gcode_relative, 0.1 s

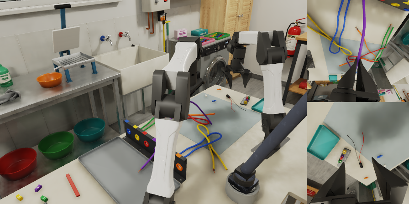R 352 -465 1017, 2 1 -100, 50 86 2, 75. L 317 -29 1088, 19 -22 -96, 98 13 16, 6. Camera -242 506 1532, 71 -51 -49, -60 -80 -5

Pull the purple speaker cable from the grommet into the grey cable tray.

T2 G91 G1 X1.3 Y-4.1 Z14.6 A-2.6 B-1.3 C0.0 S0.0
